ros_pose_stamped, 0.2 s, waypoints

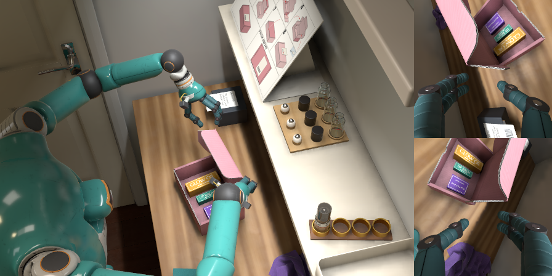R 542 -77 210, 33 42 -85, 77 41 50, 50, tips 0 -34 145, 12 34 147, -12 33 147. L 559 234 207, 27 -46 -85, -73 48 -49, 50, tips 0 34 145, 12 -33 146, -12 -32 146. Base. Camera 218 -876 1595, 18 59 -79, 93 -36 -6
right_pose: {position: {x: 0.5420, y: -0.0772, z: 0.2097}, orientation: {x: 0.471, y: 0.837, z: 0.274, w: 0.041}}
right_gripper: {position: 0.0501}
right_thumb: {thumb_x: 0.0000, thumb_y: -0.0340, thumb_z: 0.1455}
right_index: {index_x: 0.0115, index_y: 0.0337, index_z: 0.1471}
right_middle: {middle_x: -0.0115, middle_y: 0.0328, middle_z: 0.1467}
left_pose: {position: {x: 0.5590, y: 0.2337, z: 0.2073}, orientation: {x: -0.429, y: 0.860, z: -0.277, w: 0.022}}
left_gripper: {position: 0.0500}
left_thumb: {thumb_x: 0.0000, thumb_y: 0.0342, thumb_z: 0.1450}
left_index: {index_x: 0.0115, index_y: -0.0332, index_z: 0.1463}
left_middle: {middle_x: -0.0115, middle_y: -0.0324, middle_z: 0.1462}
base: {forward: 0.0000, left: 0.0000, turn_left: 0.000}

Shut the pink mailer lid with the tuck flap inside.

right_pose: {position: {x: 0.5542, y: -0.0657, z: 0.2036}, orientation: {x: 0.471, y: 0.842, z: 0.261, w: 0.033}}
right_gripper: {position: 0.0496}
right_thumb: {thumb_x: 0.0000, thumb_y: -0.0337, thumb_z: 0.1455}
right_index: {index_x: 0.0115, index_y: 0.0339, index_z: 0.1470}
right_middle: {middle_x: -0.0115, middle_y: 0.0325, middle_z: 0.1467}
left_pose: {position: {x: 0.5624, y: 0.2239, z: 0.1991}, orientation: {x: -0.454, y: 0.853, z: -0.257, w: 0.009}}
left_gripper: {position: 0.0504}
left_thumb: {thumb_x: 0.0000, thumb_y: 0.0345, thumb_z: 0.1451}
left_index: {index_x: 0.0115, index_y: -0.0338, index_z: 0.1463}
left_middle: {middle_x: -0.0115, middle_y: -0.0327, middle_z: 0.1462}
